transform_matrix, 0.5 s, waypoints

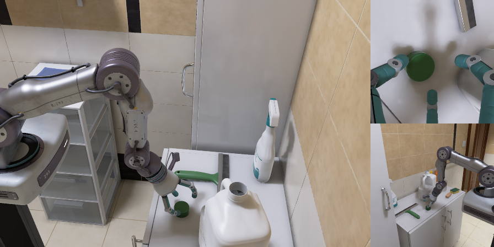R 471 79 55, 50 9 -86, 59 -77 26, 63, tips 0 -39 123, 33 19 123, -33 19 123. Camera 532 -557 835, -7 79 -61, 99 10 2
matrix: 0.632 0.589 0.503 0.471 0.637 -0.765 0.094 0.079 0.441 0.261 -0.859 0.055; gripper: 0.063; thumb: 0.000 -0.039 0.123; index: 0.033 0.019 0.123; middle: -0.033 0.019 0.123

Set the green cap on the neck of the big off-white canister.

matrix: 0.632 0.588 0.505 0.482 0.637 -0.765 0.093 0.082 0.441 0.263 -0.858 0.025; gripper: 0.070; thumb: 0.000 -0.043 0.123; index: 0.036 0.021 0.123; middle: -0.036 0.021 0.123
